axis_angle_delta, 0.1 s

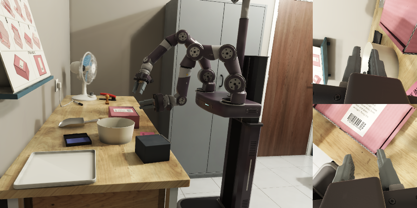R 525 -170 1034, 36 43 -83, 76 -65 -1, 40. L 533 69 1000, 99 5 -15, -15 0 -99, 16. Base. Camera 732 1364 1281, -21 -96 -20, -98 20 6

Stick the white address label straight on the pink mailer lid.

done
